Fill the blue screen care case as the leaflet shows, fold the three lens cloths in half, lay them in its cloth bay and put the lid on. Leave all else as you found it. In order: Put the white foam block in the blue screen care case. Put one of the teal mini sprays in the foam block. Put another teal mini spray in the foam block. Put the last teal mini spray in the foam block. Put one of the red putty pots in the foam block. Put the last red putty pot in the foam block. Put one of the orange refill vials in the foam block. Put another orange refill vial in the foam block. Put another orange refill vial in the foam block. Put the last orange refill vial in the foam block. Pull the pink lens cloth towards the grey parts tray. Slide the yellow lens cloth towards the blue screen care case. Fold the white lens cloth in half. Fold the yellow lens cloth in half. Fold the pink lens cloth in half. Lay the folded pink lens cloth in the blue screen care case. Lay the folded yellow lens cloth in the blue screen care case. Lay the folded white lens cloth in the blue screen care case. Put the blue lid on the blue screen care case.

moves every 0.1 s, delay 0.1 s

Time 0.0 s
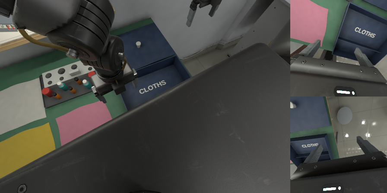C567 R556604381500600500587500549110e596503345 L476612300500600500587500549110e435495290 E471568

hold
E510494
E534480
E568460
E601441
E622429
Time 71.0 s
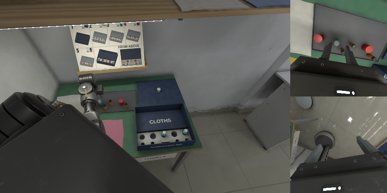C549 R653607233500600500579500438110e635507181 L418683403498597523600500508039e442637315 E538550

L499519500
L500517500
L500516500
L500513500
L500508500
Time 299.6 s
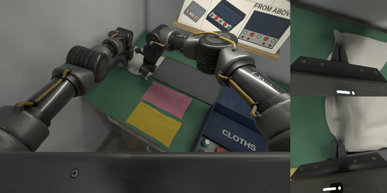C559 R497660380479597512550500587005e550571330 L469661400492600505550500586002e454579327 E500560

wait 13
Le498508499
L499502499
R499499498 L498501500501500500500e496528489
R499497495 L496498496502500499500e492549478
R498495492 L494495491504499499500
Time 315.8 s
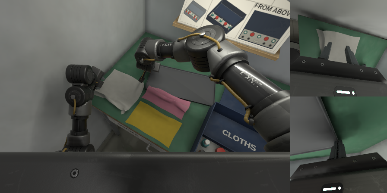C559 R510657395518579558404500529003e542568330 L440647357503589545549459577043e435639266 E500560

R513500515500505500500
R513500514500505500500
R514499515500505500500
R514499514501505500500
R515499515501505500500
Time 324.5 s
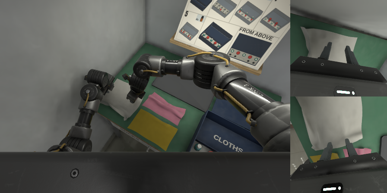C559 R483673348483597514551497586042e551586325 L445674367500593537549467581043e432637271 E500560

Re498491495 Le499483497
R500499500e498492496 Le499485498
Re498494497 L500499500e499488498
Le500491499
R500499500
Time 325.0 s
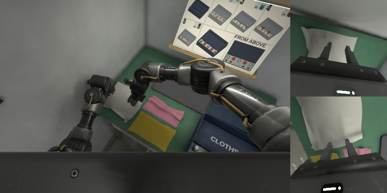C559 R483681348482597514551497586042e550590323 L445683367500593537549468581043e431638270 E500560

hold
hold
R500499500
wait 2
R500501500 L500501500498500501500
R500503499 L500503500496500502500
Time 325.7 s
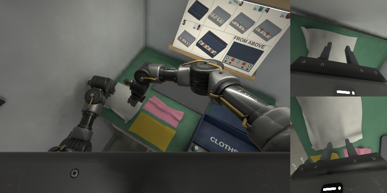C559 R483682348482597514551497586042e549591323 L445684367500593537549467581043e431638270 E500560

R500506498499500499500 L499505501494499503500
R501508498498500499500 L499507501492499504500
R501509498498500498500 L498507502491500505500
R501510499498500498500 L498507502490500505500
R500510498498499498500 L499507501490500505500
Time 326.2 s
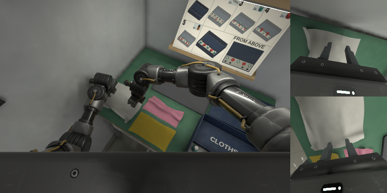C559 R483685347484598512551498586042e548592322 L445686367495596528550478584043e431636276 E500560

R500509498498499499500 L499508501490499505500
R500508498498500499500 L499508501491500505500
R501508499 L499506501492500504500
R500507499499500499500 L500505500494500503500
R500506499 L500504500496500502500
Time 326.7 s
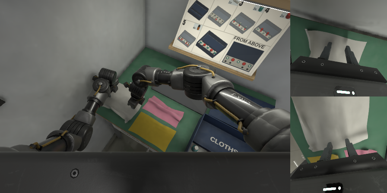C559 R483690346486599509551499586042e544594320 L444690368487598513551495586043e432631286 E500560

R500506499 L500505500498500501500
R501507499 L500506500
R500507500 L500507500
R500507501 L500507501
R500507500 L500507500
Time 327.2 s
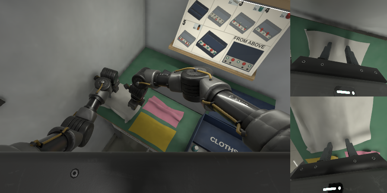C559 R483693346486599509551499586042e542595319 L444693368485598509551500586043e433629288 E500560

R500507500 L500507500
hold
hold
L500501500500500500497
L500501500500500500496
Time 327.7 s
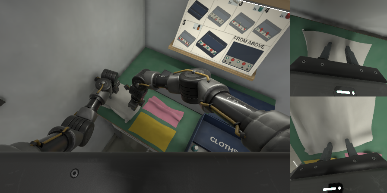C559 R483695347486599509551499586042e541596318 L444695368485598509551499586043e433629289 E500560

L500501500500500500509
hold
hold
hold
hold
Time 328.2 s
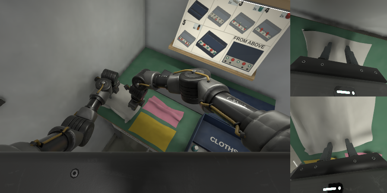C559 R483695347486599509551499586042e541596318 L444695368485598509551500586042e433629289 E500560

hold
R500501500500500500497 L500501500500500500496
hold
hold
R500501500500500500497 L500501500500500500497
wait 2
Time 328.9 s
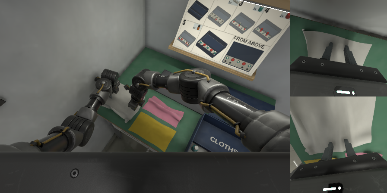C559 R483695346486599508550500586036e541596318 L444695368485598509551500586036e433629289 E500560

R501501501500500500497 L500501500500500500497
hold
R501501501500500500497 L500501500500500500497
hold
R500501500500500499497 L500501501500500500497
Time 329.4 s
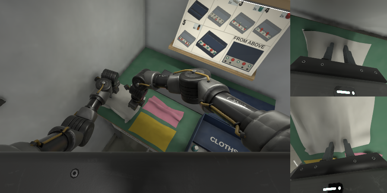C559 R483695346486599508550500586031e541596318 L444695368485598509551500586031e433629289 E500560

hold
R500501500500500500497 L500501500500500500497
hold
R501501501500500500497 L500501500500500500497
hold
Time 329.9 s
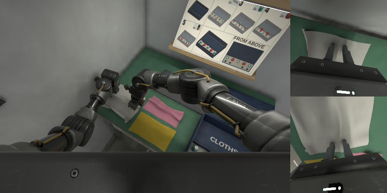C559 R483695346486599508550500586026e541596318 L444695368485598509551500586026e433629289 E500560

R501501500500500500497 L500501500500500500497
hold
R500501500500500500497 L500501500500500500497
hold
R500501500500500500497 L500501500500500500497
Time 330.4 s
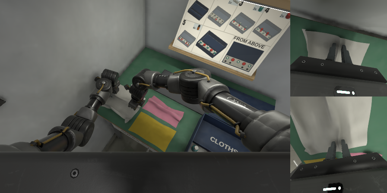C559 R483695346486599508550500586018e541596318 L444695368485598509551500586018e433629289 E500560

hold
R500501499500500500497 L500501500500500500497
hold
R500501499500500500497 L500501500500500500497
hold
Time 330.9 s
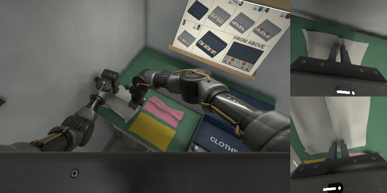C559 R483695347486599509550499586013e541596318 L444695368485598509551500586013e433629289 E500560

R499502499500500500495 L500501501500500500495
R499502499499500500495 L500501501500500500495
hold
hold
hold
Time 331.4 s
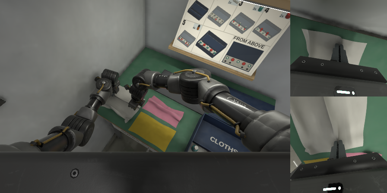C559 R483695347486599509551500586003e541596318 L444695369485598509551500586002e433629289 E500560

hold
hold
hold
hold
hold
hold
hold
hold
hold
hold
hold
hold
hold
hold
hold
hold
hold
hold
hold
L499501500500500500495
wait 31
R500496500 L500495501501500499500
R500489501 L501488502
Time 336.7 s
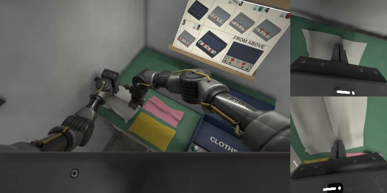C559 R483695347486599508551500586003e541596318 L444695368485598509551500586002e433629289 E500560

R501482503 L502481504502500499500
R502478504501500500500 L504478505503500499500
R505475509e510483511 L506475509504500498500
R508472513502500500500 L509472513505500498500
R511469517502500500500 L511469517506500498500
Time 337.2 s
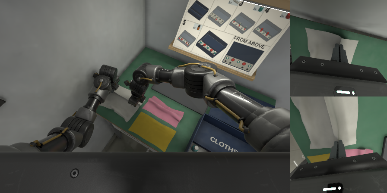C559 R484686349486599509551499586002e545592321 L446686371487598514551495586002e432630288 E500560

R512467519502500501500 L512468519506500498500
R512466520502500501500 L513466521506499498500
R512466520503500501500 L513466520506499498500
R511469518 L512468519506500498500
R510472516502500500500 L510472516505500498500
